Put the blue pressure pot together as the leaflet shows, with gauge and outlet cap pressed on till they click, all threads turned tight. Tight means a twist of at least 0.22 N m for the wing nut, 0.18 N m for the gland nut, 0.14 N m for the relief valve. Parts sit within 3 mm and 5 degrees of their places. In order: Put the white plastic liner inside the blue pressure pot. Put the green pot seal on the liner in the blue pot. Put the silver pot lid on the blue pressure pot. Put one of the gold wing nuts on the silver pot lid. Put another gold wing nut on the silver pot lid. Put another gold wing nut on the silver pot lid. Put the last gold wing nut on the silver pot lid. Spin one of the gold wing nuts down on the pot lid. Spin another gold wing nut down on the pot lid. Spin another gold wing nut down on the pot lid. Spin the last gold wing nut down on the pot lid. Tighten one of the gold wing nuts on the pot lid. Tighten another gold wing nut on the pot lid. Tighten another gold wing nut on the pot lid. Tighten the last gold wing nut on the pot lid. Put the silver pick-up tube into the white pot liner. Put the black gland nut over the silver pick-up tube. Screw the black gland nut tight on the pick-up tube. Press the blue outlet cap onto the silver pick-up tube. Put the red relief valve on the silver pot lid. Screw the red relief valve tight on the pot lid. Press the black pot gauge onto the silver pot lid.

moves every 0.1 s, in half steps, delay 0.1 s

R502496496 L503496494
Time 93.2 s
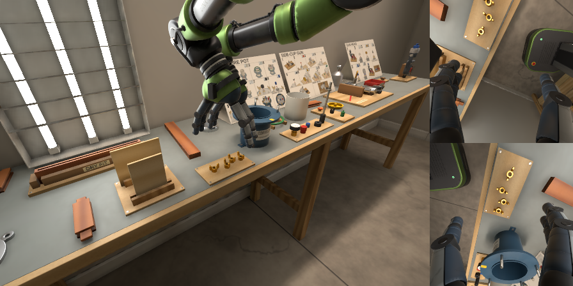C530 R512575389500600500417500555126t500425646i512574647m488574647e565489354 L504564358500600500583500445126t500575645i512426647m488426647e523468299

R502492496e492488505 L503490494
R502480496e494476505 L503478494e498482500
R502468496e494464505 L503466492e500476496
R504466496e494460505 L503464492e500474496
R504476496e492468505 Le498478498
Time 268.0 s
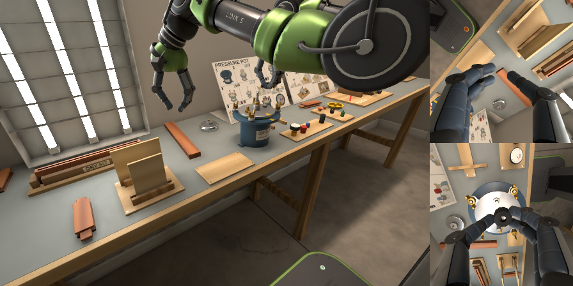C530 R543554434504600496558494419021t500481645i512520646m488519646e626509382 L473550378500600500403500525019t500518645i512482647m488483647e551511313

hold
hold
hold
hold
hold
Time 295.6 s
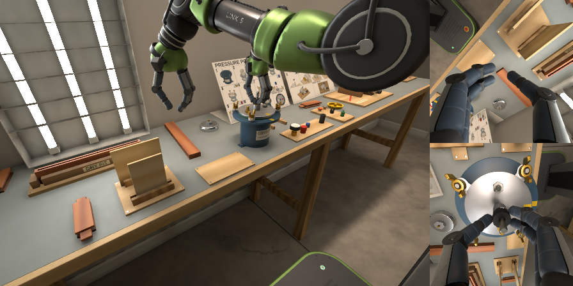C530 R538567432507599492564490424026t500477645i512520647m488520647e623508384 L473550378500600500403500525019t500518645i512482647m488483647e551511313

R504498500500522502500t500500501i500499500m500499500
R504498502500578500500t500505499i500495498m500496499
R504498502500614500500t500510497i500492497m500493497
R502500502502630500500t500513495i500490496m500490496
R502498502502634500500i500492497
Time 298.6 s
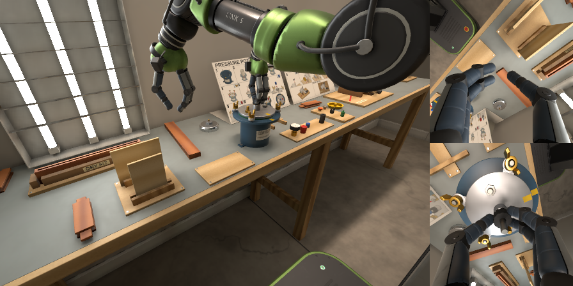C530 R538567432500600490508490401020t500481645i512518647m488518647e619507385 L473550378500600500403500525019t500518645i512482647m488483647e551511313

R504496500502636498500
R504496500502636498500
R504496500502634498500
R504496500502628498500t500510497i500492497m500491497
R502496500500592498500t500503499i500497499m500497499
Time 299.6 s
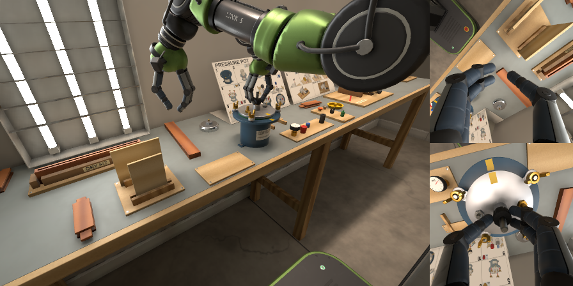C530 R539567432492600496411491455028t500477645i512522647m488522647e606502391 L473550378500600500403500525019t500518645i512482647m488483647e551511313

Rt500497500
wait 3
Ri500499500
hold
hold
R502500498500454500500
R502500498500410500500
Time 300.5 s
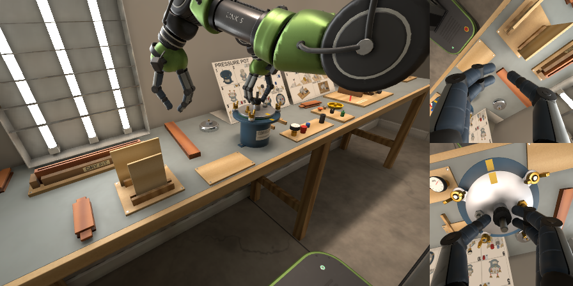C530 R539567432492600496412491454034t500474646i512525647m488525647e606502390 L473550378500600500403500525019t500518645i512482647m488483647e551511313

R502500500500378500500
R502498502502370500500
R502498502502370502500
R500498500502370502500
R500500500502370502500
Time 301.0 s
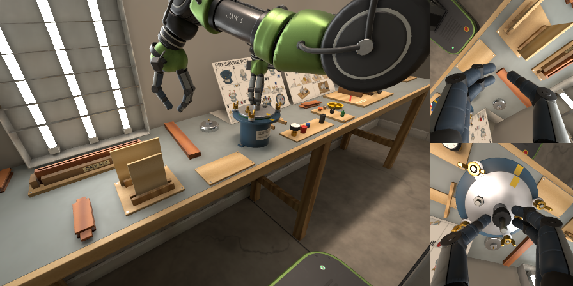C530 R538567432498600491468491406034t500474646i512525647m488525647e614506387 L473550377500600500403500525019t500518645i512482647m488483647e551511313

R500500500502370502500t500504500i500495500m500495500
R502500500502370502500t500505500i500494500m500494500
R500498500500376502500t500505500i500494500m500494500
R500498500502410502500t500505500i500494500m500494500
R500498500500450502500t500500499i500494500m500494500
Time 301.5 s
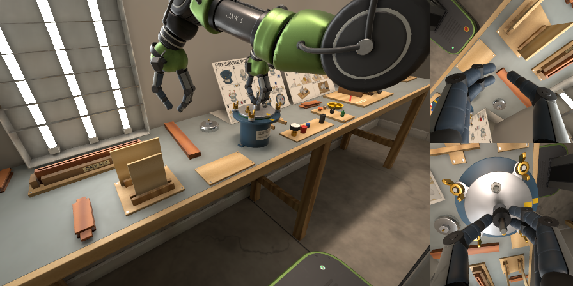C530 R538567432506600492558490419025t500478646i512520647m488520647e623508384 L473550378500600500403500525019t500518645i512482647m488483647e551511313

R502498500500480502500t500505498i500494498m500495498
Rt500517493i500485494m500487495
Rt500528487i500477489m500479490
R502498502500506500500t500530485i500475488m500477489
R504498502500536500500i500474488m500477489
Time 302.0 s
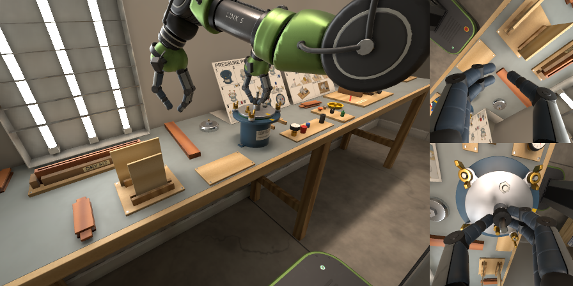C530 R538567432507600494574491434019t500481644i512518647m488517646e624509384 L473550377500600500403500525019t500518645i512482647m488483647e551511313

R504496502500570500500
R506496501500596500500
R506496501502608500500
R506496501502612500500
R506496499502614500500
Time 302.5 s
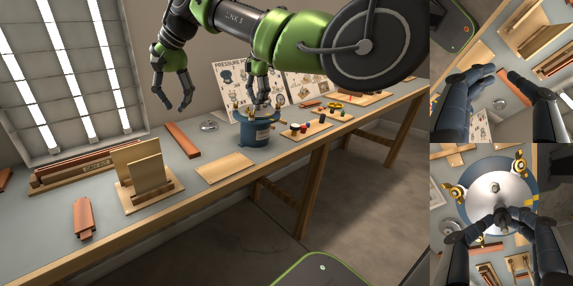C530 R538567432503600491536490407019t500481644i512518647m488516646e621508384 L473550378500600500403500525019t500518645i512482647m488483647e551511313

R506496499502614500500
R506496499502612500500
R506496499500612498500
R506496497500612498500
R506496497500612498500
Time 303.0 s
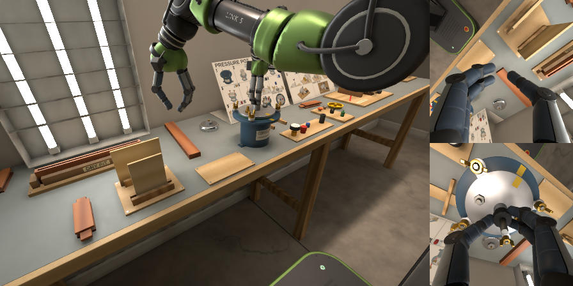C530 R538567432495600492450491414019t500481644i512518647m488516646e611505388 L473550378500600500403500525019t500518645i512482647m488483647e551511313

R506496497500606500500
R506496497500576500500
hold
hold
hold
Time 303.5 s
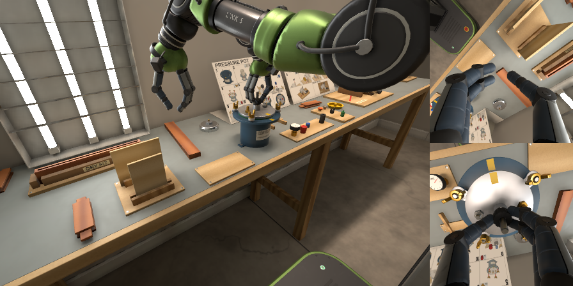C530 R539567432492600496412491454019t500481644i512518647m488517646e607503390 L473550378500600500403500525019t500518645i512482647m488483647e551511313

hold
hold
R502496498500498500500t500515495i500486495m500488496
Rt500499500i500499500m500499500
R502496498500496500500t500499500i500501500m500501500
R504496498500488500500t500498500i500503500m500503500
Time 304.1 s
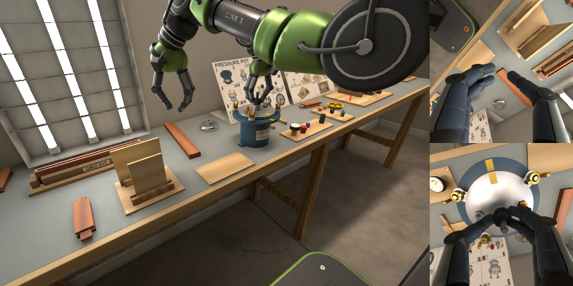C530 R539567432492600496411491455022t500479645i512519647m488518647e606502391 L473550378500600500403500525019t500518645i512482647m488483647e551511313

R502498500500454500500t500497499i500503499m500503499
R502498500500414500500i500503499m500503499
R500498500500386500500t500497500i500503500
R502498502500374500500t500499500i500504500m500504500
R500498502502370502500t500499501
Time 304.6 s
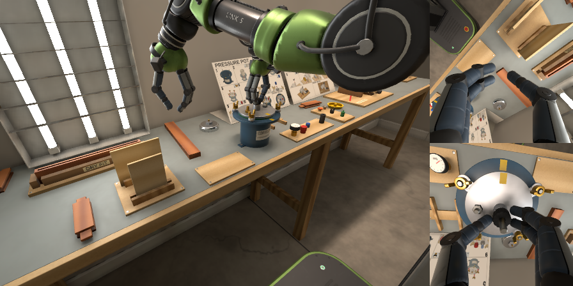C530 R538567432494600493436491424029t500476644i512523647m488521646e610504388 L473550378500600500403500525019t500518645i512482647m488483647e551511313

R500498502502370502500t500499501i500502500m500503501
R500500500502370502500
R500500500502370502500t500502501i500495500m500497501
R502498500502370502500t500504501m500495500
R500498500502376502500i500494500m500494500
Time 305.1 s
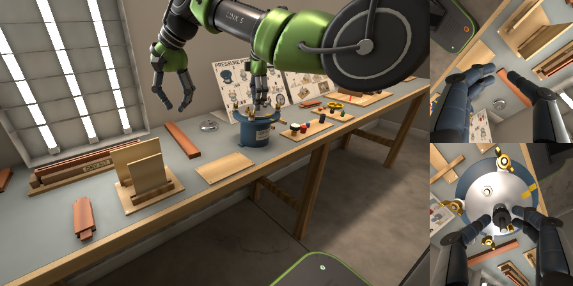C530 R538567432504600491533490406031t500475645i512524647m488524647e621508384 L473550378500600500403500525019t500518645i512482647m488483647e551511313

R500498500502410502500t500505500i500494500m500494500
R500498500500450502500t500500499i500494500m500495500
R502498500500480502500t500502500i500499500m500499500
Rt500513495i500490496m500491496
Rt500524490i500482492m500483493
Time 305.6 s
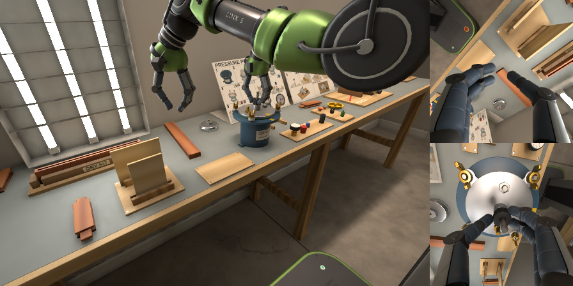C530 R538567432507600494574491433024t500478646i512519648m488519647e624509384 L474550377500600500403500525019t500518645i512482647m488483647e551511313

R502498502500504500500t500531483i500475488m500476489
R502498500500526500500t500529485
R504498500500550500500i500475489
R504496500500568500500m500476489
R504496500500576500500
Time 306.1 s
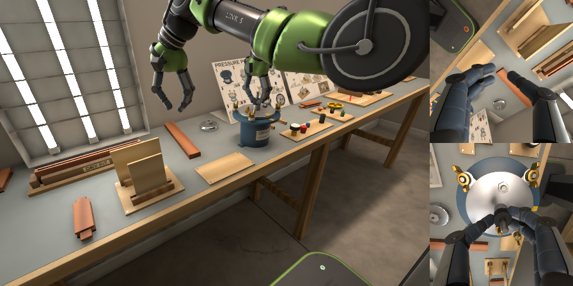C530 R538567432506600493566491425019t500482644i512518646m488518646e624509384 L473550378500600500403500525019t500518645i512482647m488483647e551511313

R504498500500580500500
R502498498502578500500
R502496498502556500500
Ri500480491m500472488
R496496498500512502500
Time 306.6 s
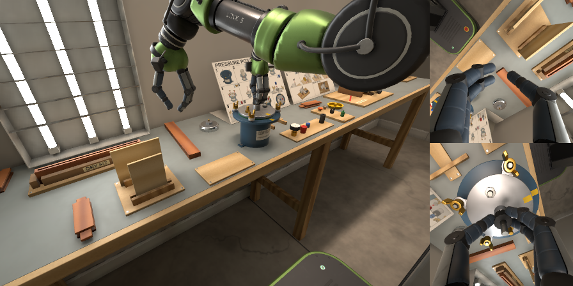C530 R539567432502600491520491402017t500482644i512514646m488520647e620508384 L474550378500600500403500525019t500518645i512482647m488483647e551511313

hold
R494496499500502500500
hold
Rt500527487i500483492m500471487
Rt500514495i500491497m500484495
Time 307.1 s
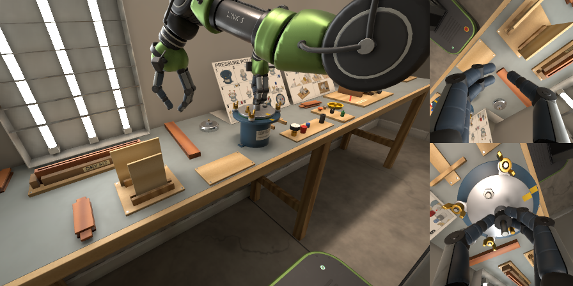C530 R539567432502600492515491401017t500482644i512513645m488520647e620508384 L474550378500600500403500525019t500518645i512482647m488483647e551511313

R494496497500498502500t500500499i500499500m500499500
R494496497500496502500t500499500i500501500m500501500
R494498497500494500500t500498500i500502500m500502500
R496498496500476500500t500497500i500503499m500503500
R496498496500442500500t500495500i500507499m500504499
R498498496500412500500t500494501i500508500m500503500
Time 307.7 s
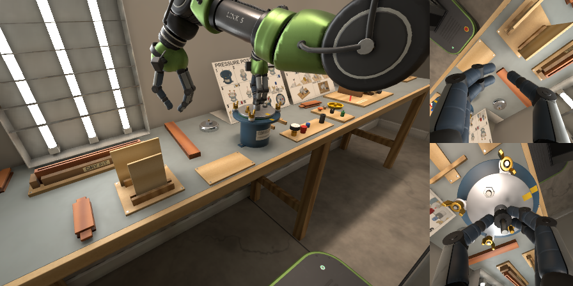C530 R539567432502600492519491402024t500479644i512518647m488523647e620508384 L474550378500600500403500525019t500518645i512482647m488483647e550511313

R500498498500396500500t500494501i500508500m500501499
R500498500500410502500t500502502i500502501m500494500
R502498500500442504500t500503501i500501501m500494500
R502498500500472502500t500504500m500495500
Rt500506500i500501500m500494500
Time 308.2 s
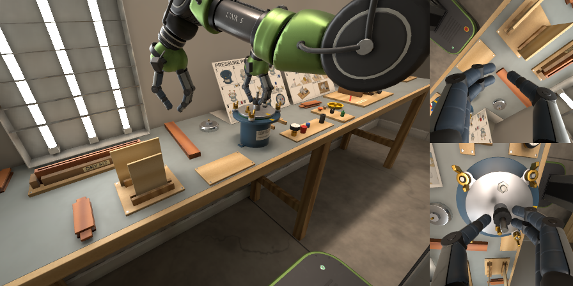C530 R538567432507600494571491430031t500475646i512526647m488522647e624509384 L473550377500600500403500525019t500518645i512482647m488483647e551511313

Rt500506500m500494500
Rm500499500
R502500500t500506498i500494499m500494498
Rt500517492i500484496m500485494
R504500500500512500500t500527485i500476491m500476489
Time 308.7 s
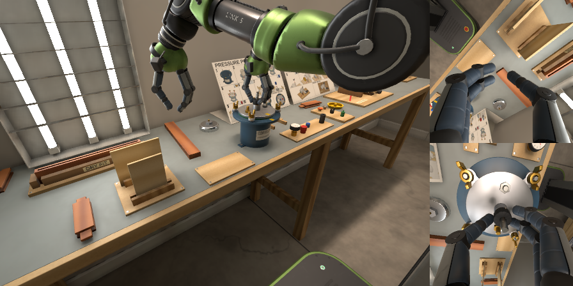C530 R538567432507600494574491434026t500480646i512526647m488520648e624509384 L473550377500600500403500525019t500518645i512482647m488483647e551511313

R504498500500534500500t500528484i500478491m500473487
R506498499500554500500t500529485m500473488
R506496499500566500500
R504496498500572502500t500527486i500481493m500473488
R504498498502574500500m500472488
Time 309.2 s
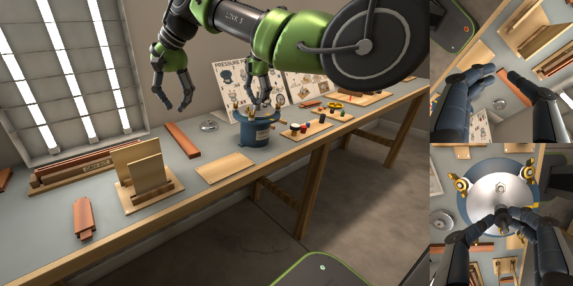C530 R538567432505600492552491415019t500482644i512518645m488519647e622508384 L473550378500600500403500525019t500518645i512482647m488483647e551511313

R502498498502562500500
R502498498502540500500
Rm500470486
Ri500486494
hold
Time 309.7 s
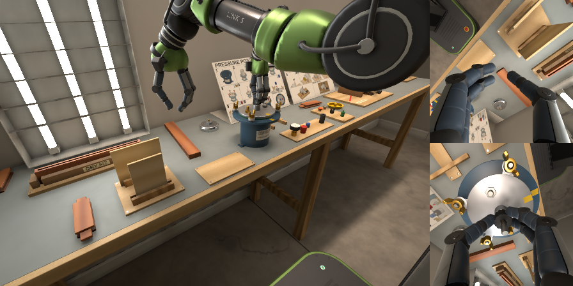C530 R539567432502600492523492403018t500483644i512515645m488520647e621508384 L474550378500600500403500525019t500518645i512482647m488483647e551511313

hold
R496496496t500521491i500490496m500476490
Rt500507498i500496499m500491498
R496494496t500499500i500501500m500501500
Rt500498500i500502500m500502500
R496494496t500497500i500503500m500503500
Rt500497500i500503500m500503500
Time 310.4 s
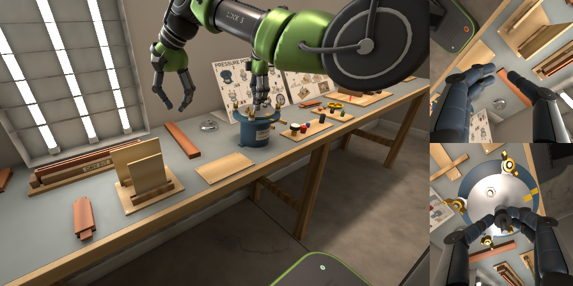C530 R539567432502600492522492403022t500480644i512518645m488522648e620508384 L474550378500600500403500525019t500518645i512482647m488483647e551511313

R500494498
R500490498i500501499
R502472498t500500499
R504450500
R506430501m500502500
